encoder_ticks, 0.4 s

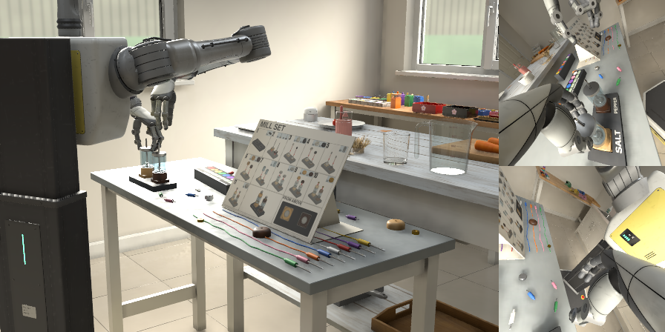R joints 90 43 -89 103 -53 93 60, 406 -79 241, 0 0 -100, -98 -22 0, 61, tips 12 12 134, 26 89 135, 7 89 135, -11 43 71. L joints 59 55 -64 120 88 -55 -17, 530 84 130, -4 0 -100, -2 100 0, 42, tips 14 -21 134, 26 -79 135, 7 -79 135, -11 -47 60. Torso joints 724. Base. Camera -1281 -1116 529, 89 39 -22, 40 -92 0
3077,2540,1041,3222,1447,3101,2734,61,12,12,134,26,89,135,7,89,135,-11,43,71,2719,2676,1317,3418,3050,1426,1852,42,14,-21,134,26,-79,135,7,-79,135,-11,-47,60,724,0,0,2048

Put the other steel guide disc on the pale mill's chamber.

3078,2540,1041,3222,1447,3101,2734,61,12,12,134,26,89,135,7,90,135,-11,43,71,2714,2674,1317,3418,3043,1427,1851,40,14,-21,134,26,-80,136,7,-79,135,-11,-47,60,723,0,0,2048
